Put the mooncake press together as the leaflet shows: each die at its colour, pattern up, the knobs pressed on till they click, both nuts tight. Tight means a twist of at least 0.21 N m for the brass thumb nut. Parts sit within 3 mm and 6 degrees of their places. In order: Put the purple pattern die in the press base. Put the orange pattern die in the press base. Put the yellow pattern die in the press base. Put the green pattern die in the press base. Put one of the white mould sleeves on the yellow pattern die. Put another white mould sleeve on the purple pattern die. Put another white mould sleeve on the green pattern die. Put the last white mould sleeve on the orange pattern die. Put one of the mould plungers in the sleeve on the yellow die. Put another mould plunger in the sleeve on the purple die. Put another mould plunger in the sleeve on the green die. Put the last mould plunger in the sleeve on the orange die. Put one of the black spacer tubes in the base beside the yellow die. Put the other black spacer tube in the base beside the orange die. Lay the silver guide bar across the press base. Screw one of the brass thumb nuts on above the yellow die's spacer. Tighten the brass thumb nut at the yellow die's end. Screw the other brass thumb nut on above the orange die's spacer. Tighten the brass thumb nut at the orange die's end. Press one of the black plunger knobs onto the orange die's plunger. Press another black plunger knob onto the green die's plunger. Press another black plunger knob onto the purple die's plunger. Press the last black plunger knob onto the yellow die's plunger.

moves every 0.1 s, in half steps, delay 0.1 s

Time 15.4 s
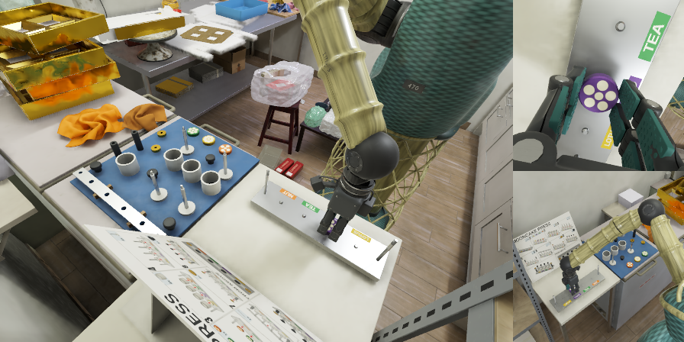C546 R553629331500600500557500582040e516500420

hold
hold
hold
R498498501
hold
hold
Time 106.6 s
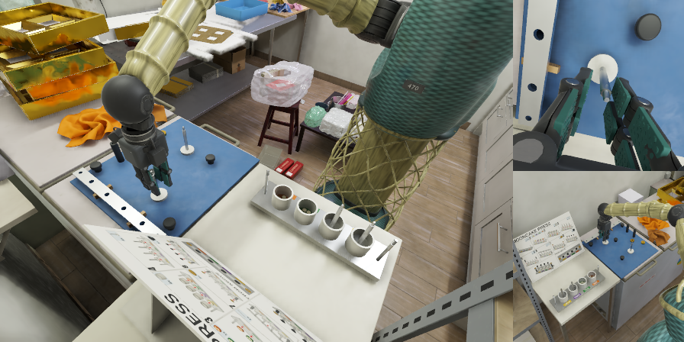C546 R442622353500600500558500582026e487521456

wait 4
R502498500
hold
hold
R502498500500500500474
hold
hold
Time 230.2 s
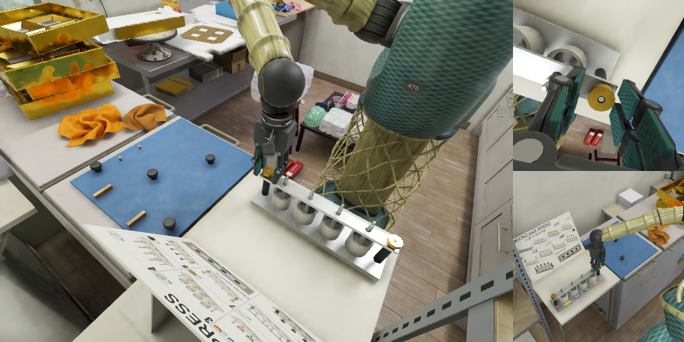C546 R513613359501600500407501536041e485517470

R502502500500472500500
hold
hold
hold
R502500499500500500460
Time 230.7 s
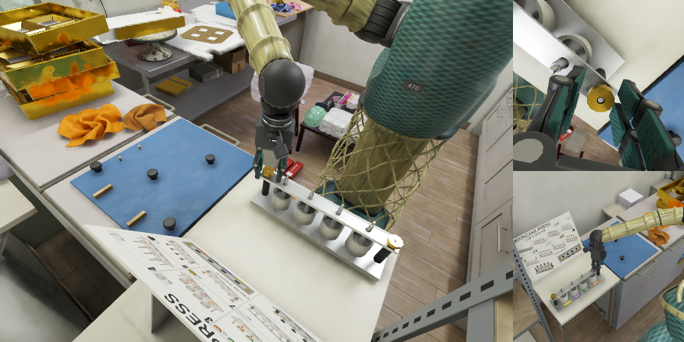C546 R513613360500600500402500518041e485517470

hold
hold
R507500498
R507500498500520500500e498506500
R507500498500562500500
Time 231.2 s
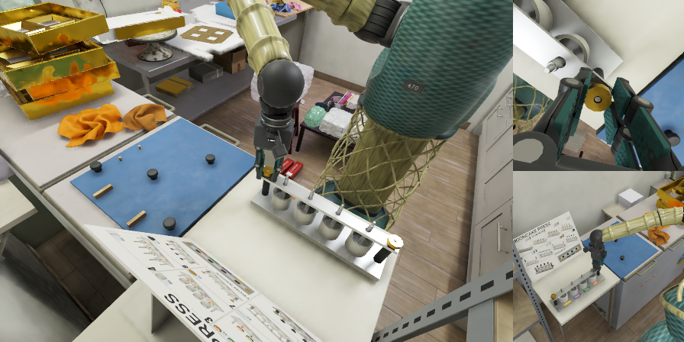C546 R512613360500600500402500520026e485518470

R507500498500592500500
R507500498500604500500e510478494
R507500498500608502500
R507500498500606502500e510478492
R507500496500606502500
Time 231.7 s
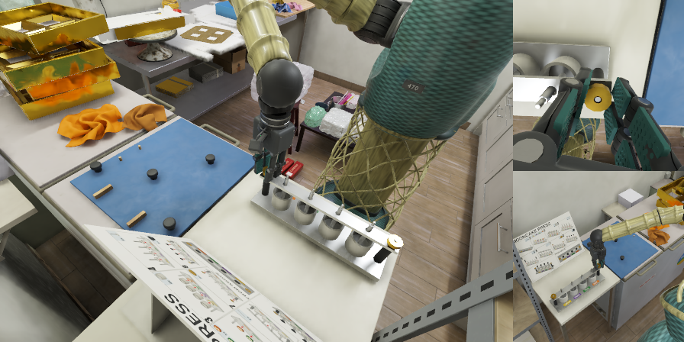C546 R512613360500600500451500587027e487512469

R507500496500608500500e513474489
R507500496500606500500
R507500496502606500500e516472485
R507500496502608500500
R507500496500608502500e518470484
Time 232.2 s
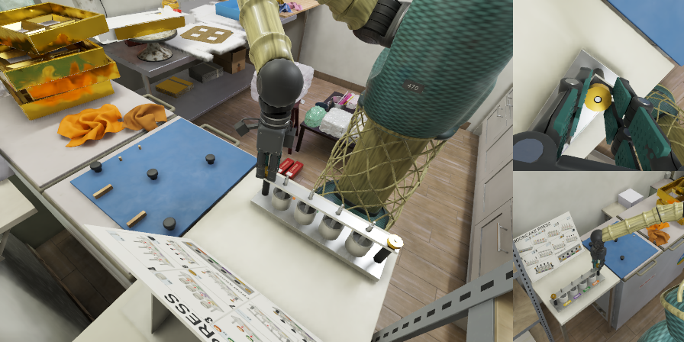C546 R512613360500600500545500589027e491504466

R508500494500606502500
R506500493500608500500e521466481
R506500493500610500500e523464481
R505498495500612502500e528462480
R503498495500612502500
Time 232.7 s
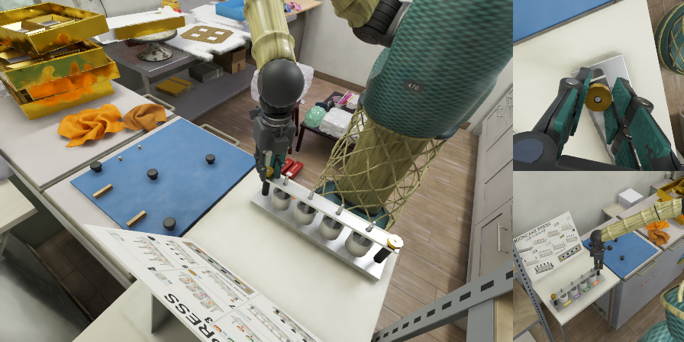C546 R512613360500600500599500510027e497495462

R503498495500612502500e535456474
R503498495500612502500
R503498495500612502500e543452467
R503498495501612502500
R501498496501612502500e552452464
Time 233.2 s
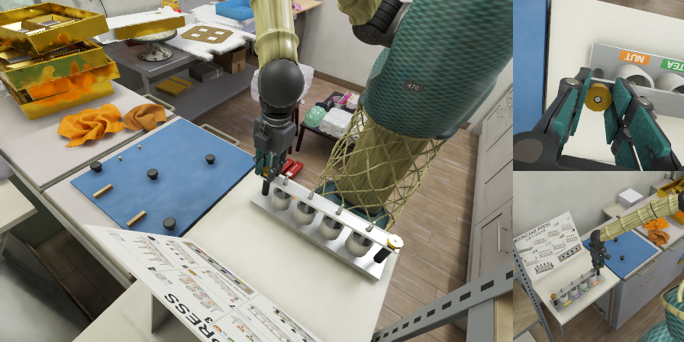C546 R513613360501600500560499420027e507483455

R501498496501612502500
R501498496501612502500e562452458
R500498498501612502500e565454454
R500496498503612503500e568458451
R502496499503612503500
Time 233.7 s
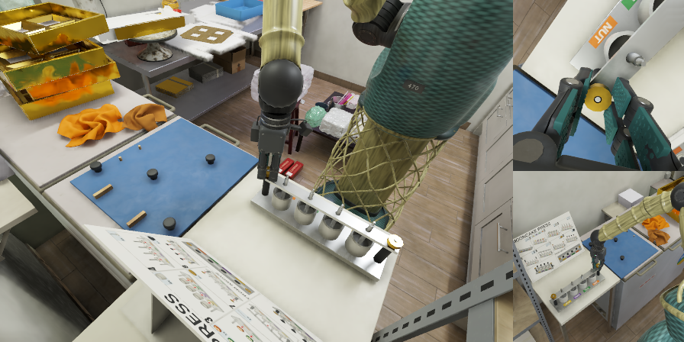C546 R513613360501600499463499407026e522472445

R502496499503612503500e573464448
R502496499501608502500
R502496500502574500500
R502496500502530500500
hold
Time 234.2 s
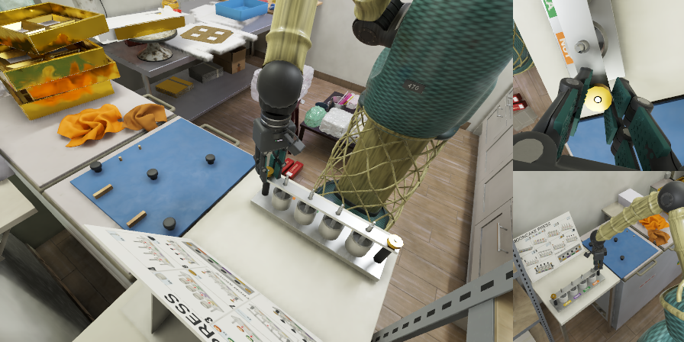C546 R513614359500600500406500467026e536466435

hold
R502496500500498500514
hold
hold
hold
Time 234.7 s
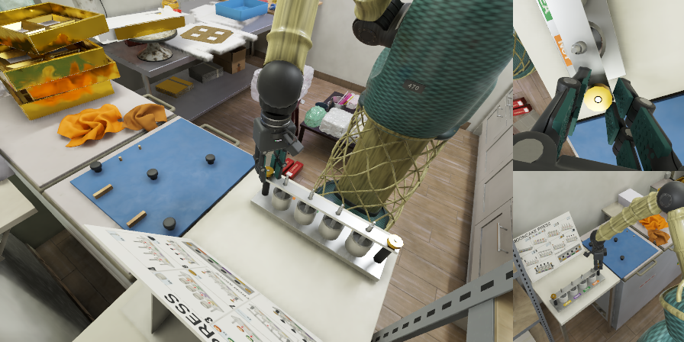C546 R513613359500600500406500467041e536465435

R500500498500484500500
R500500498500442500500e463514526
R502500500500406500500
R500500502500392500500e430532549
R500502500500390498500
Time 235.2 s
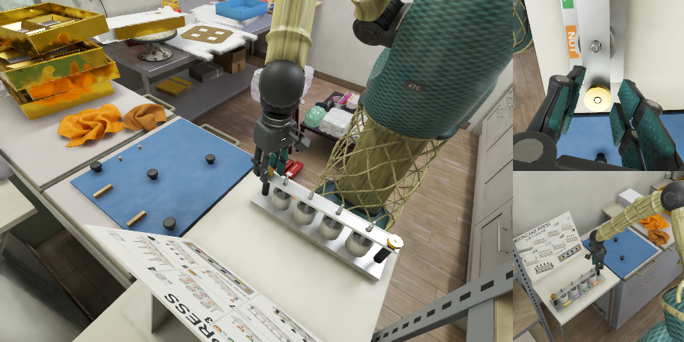C546 R513613359500600500432500427040e526470442

R500502500500390498500e431542547
R502500500500390498500
R502500500500390498500e440546541
R502500499500390500500
R500502498498392500500e448548534
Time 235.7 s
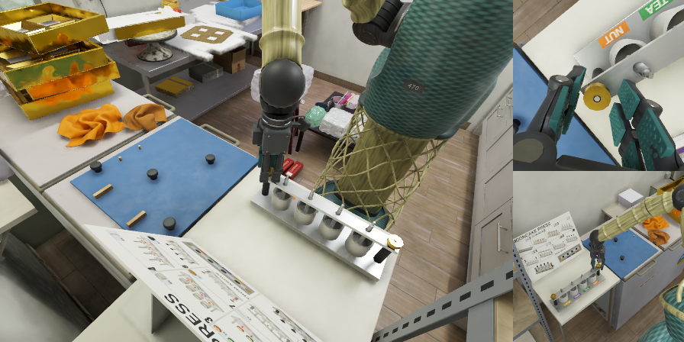C546 R513613360500600500528501404040e510481453

R502500499499392498500
R500500500500392498500e455548530
R500500500500390500500
R502500500500390500500e465546524
R502500499500390498500
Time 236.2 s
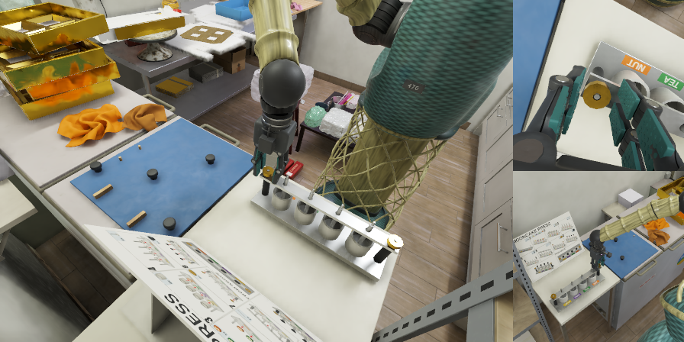C546 R513613359499600500596500473040e498493461

R500500500500390498500e471542517
R500500500500392498500e473540518
R502500499500392498500
R502500499498390500500e478536515
R502500499498392500500
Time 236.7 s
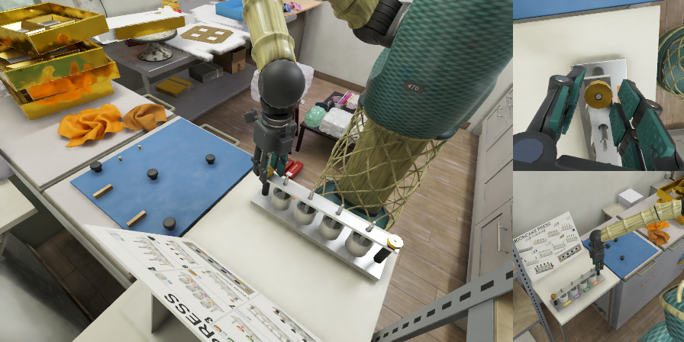C546 R513613359500600500573500568040e491503465

R502500500500396498500e483532512
R502500500500396498500
R500500500500396500500e485530511
R500500500500396500500
R502500500500396498500e487528509
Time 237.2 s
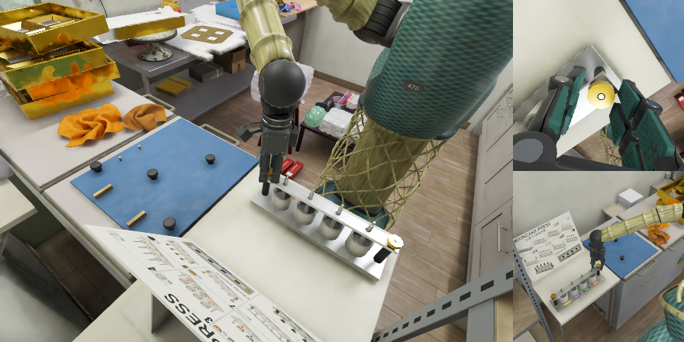C546 R513613360500600500484500599040e487511468

R502500499500396498500
R500500498499396498500e487528509
R500498498498396500500
R501502502500398500500e490524506
R502500500500432500500
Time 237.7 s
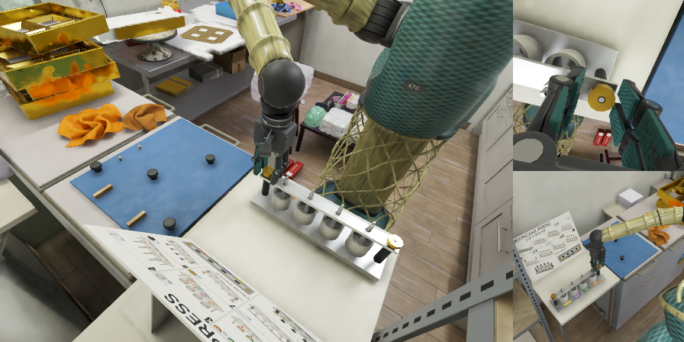C546 R513613359500600500410500543040e485518470

R500500498500472500500
hold
hold
R502500500500500500460
hold
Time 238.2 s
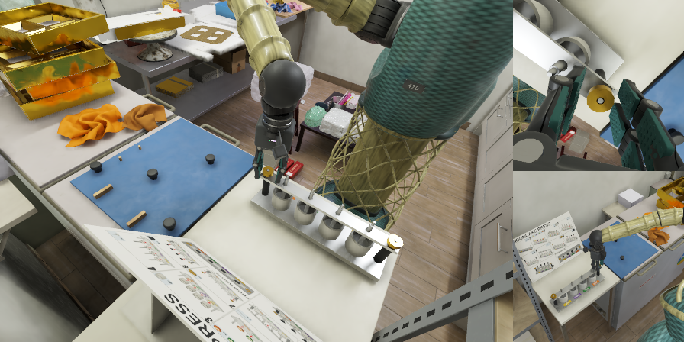C546 R513613359500600500402500522040e484518470

hold
hold
R506500500500504498500
R506500500500536500500
R506500500500576500500e505486495
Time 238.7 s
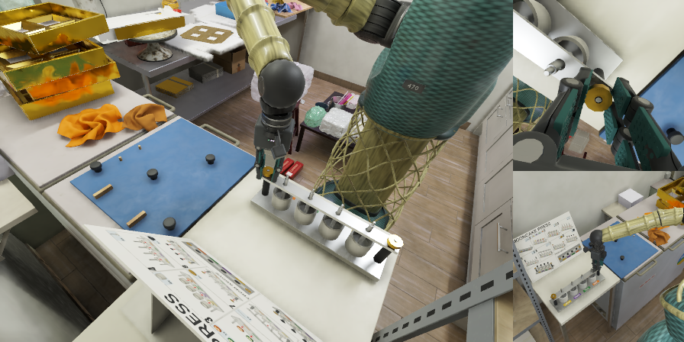C546 R512613360500600500403500526026e485517470

R506500500500600500500
R506500500500604500500e510478492
R506498500500606500500e510480494
R507498498500606500500
R509498498500606500500e513472491
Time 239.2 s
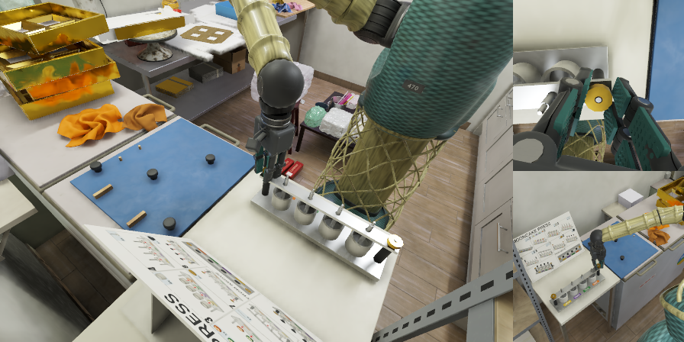C546 R512613360500600500461500592026e487512469

R509498498500606500500e511478490
R507498498500606500500e513474489
R505498497500606500500
R505498495500606502500e518468486
R505498495500606502500
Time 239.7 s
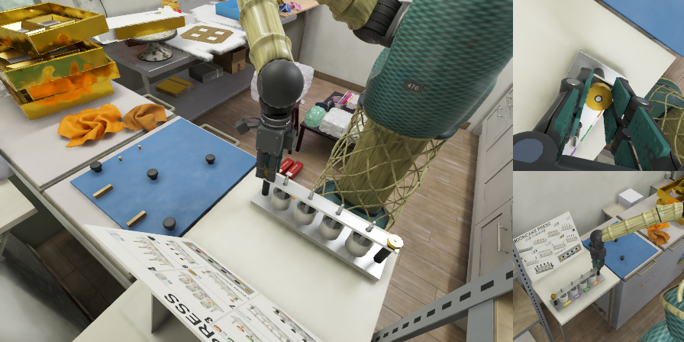C546 R512613360500600500554500584025e491504466

R505498495500606500500e520468486
R505498497500608500500
R505498497500610502500e525462482
R505498497500612502500
R505498497500612502500e531458477
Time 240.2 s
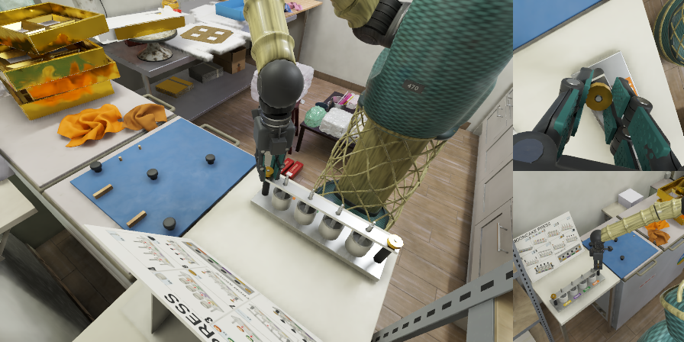C546 R512613360500600500600500500025e497495462

R505496497501610502500
R505496497501610502500e540454471
R505496497501612502500
R505496497501612502500e548452466
R505496497501612502500
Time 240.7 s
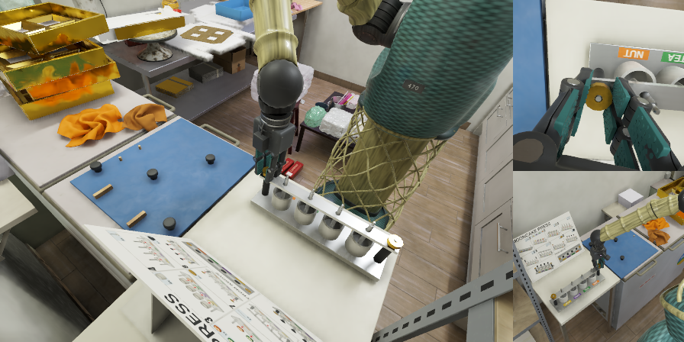C546 R512613360501600500552499415025e507483455

R503496497501610502500e557452461
R503496497503610503500e560454457
R503496497503612503500
R503496497501612502500e568456451
R503496497501612502500
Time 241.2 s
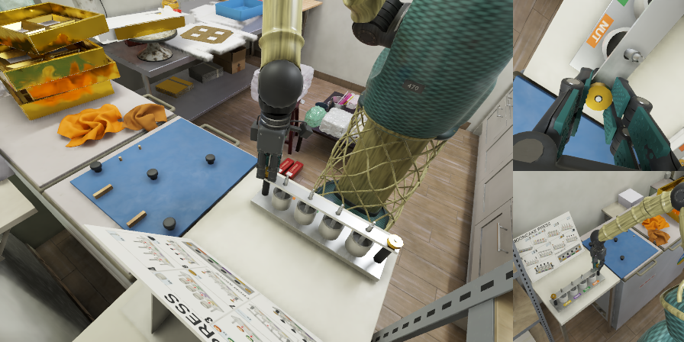C546 R513614360501600500455500411025e522472445

R502494499501612502500e572464452
R502494499501598502500
R502494499502556500500
hold
hold
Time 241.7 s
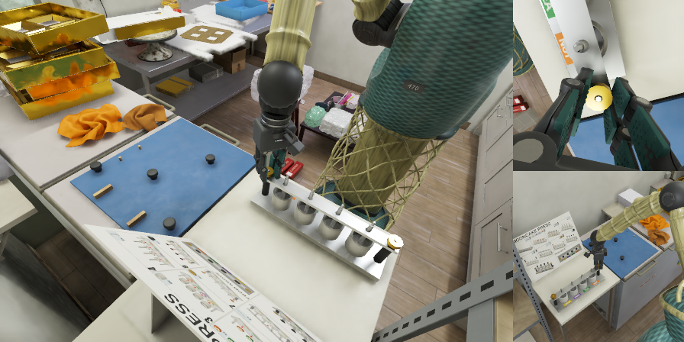C546 R513614360500600500406500466025e534466437

R502494499500502500515
hold
hold
hold
R500500500502498500500
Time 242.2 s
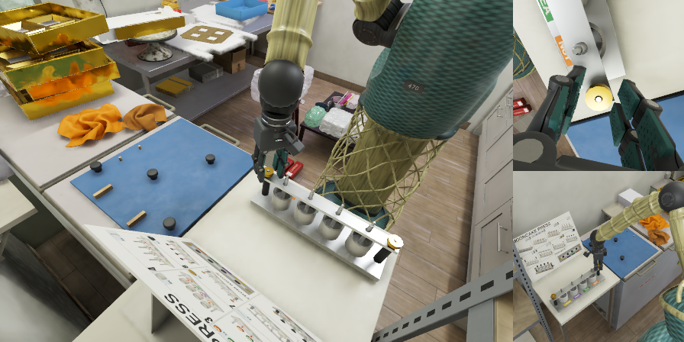C546 R513613359500600500406500467040e534466437

R500502500502468500500
R502500499500426500500e451520533
R500500500499402498500
R498502501499394498500e431536547
R500502500500394498500e436538544
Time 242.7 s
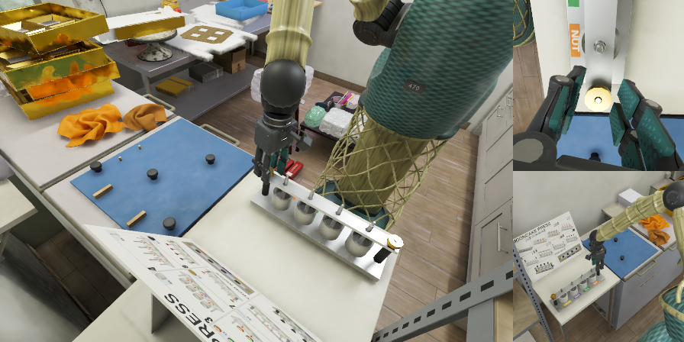C546 R513613360500600500437500422040e522471445

R502500499500394500500e440540543
R502500499500394500500
R502500500500394498500e445544538
R500500500500394498500
R500500500499394498500e451546533
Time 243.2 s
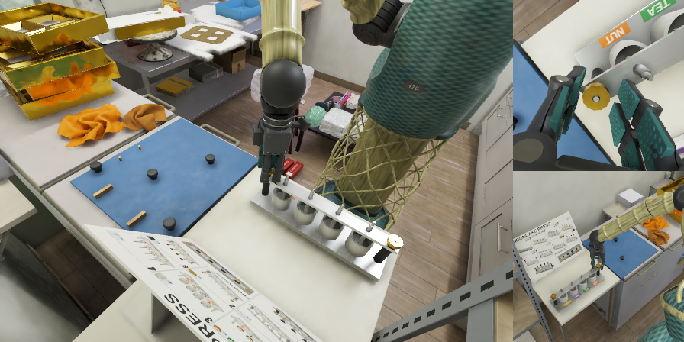C546 R513613360500600500531500405040e508483455

R502500499500394498500e455546532
R502500500500394500500
R500502500500396500500e465542524
R502500499500396498500
R502500499500394498500e468542521
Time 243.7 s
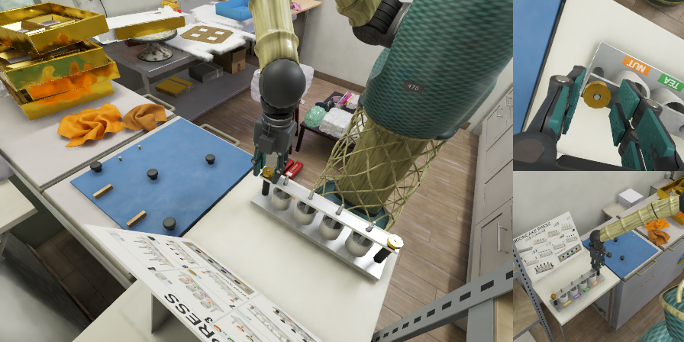C546 R513613360500600500596500473040e498494461

R502500500499394498500
R500500500499394498500e475538518
R500500500500394500500e478536515
R500500498500394500500
R502500499500394500500e483532512
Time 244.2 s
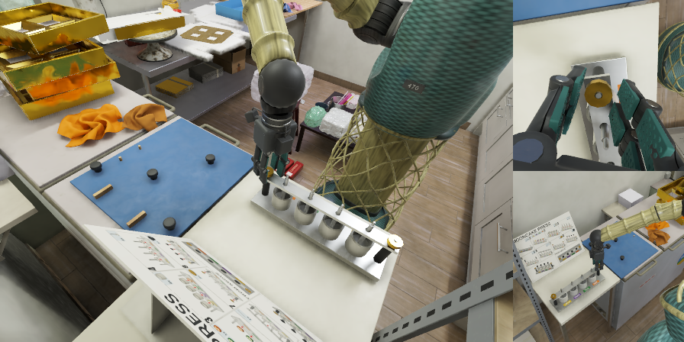C546 R513613360500600500576500565040e491504466

R502500500500394498500
R502500500500394498500e483532512
R500500498499394498500
R500502500500394500500e487528509
R502500500500394500500
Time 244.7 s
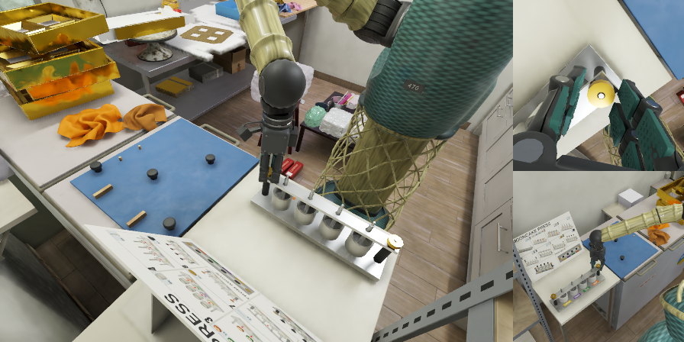C546 R513613359500600500487500599040e487512468

R502500500500396498500e488526507
R500498498500426498500
R500500498498468500500
R502500500
R502498500500500500500
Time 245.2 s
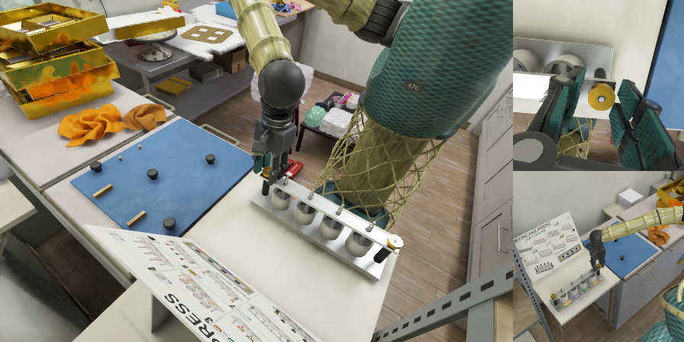C546 R513613359500600500431500572040e485515469

hold
R500500500500500500460
hold
hold
hold
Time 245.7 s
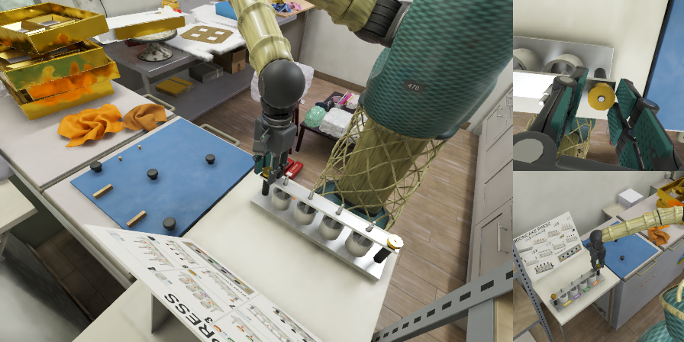C546 R512613360500600500431500572027e485515470

R505498495500502500500
R505498495500532500500
R505498495500572500500e508484494
R505498495500596500500e507484496
R505498497500604502500
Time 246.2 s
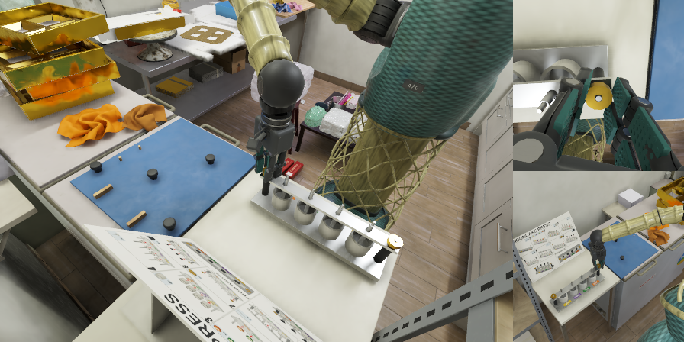C546 R512613360500600500459500591026e487513469

R505498497500604502500e513472489
R505498495500606502500
R505498495500606500500e516472487
R505498495500604500500
R505498497500604502500e517470488
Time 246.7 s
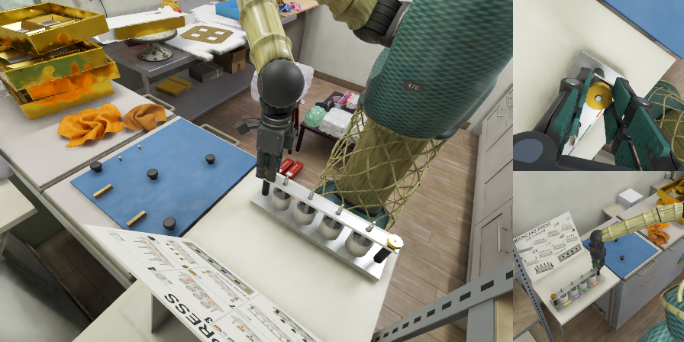C546 R512613360500600500552500586026e490505466

R505498497500604502500
R505498497500606502500e520468484
R505498497500606502500
R505498497500604502500e525462482
R505498497500604502500
